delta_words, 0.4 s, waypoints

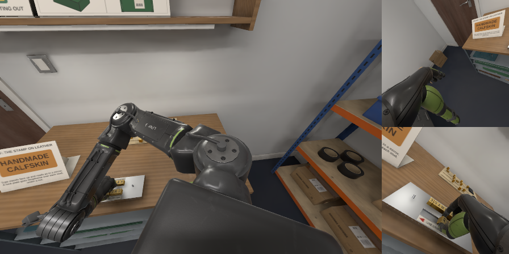R -341 547 207, -3 98 18, -13 -18 98, 6, tips 15 30 124, 16 58 126, 7 45 63, -10 42 56, -22 42 51. L -428 212 -301, 0 100 0, 94 0 -34, 96, tips 15 12 123, 21 -106 124, 4 -106 125, -13 -107 122, -28 -104 102. Base. Head -70 42. Camera 596, 0 67 74, 100 0 0

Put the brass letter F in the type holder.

R right 1 down 2 near 3 tipnear 2 tipright 1 close 6t501512496i502488496m500500500r500499502l500500500 L right 0 B500500500
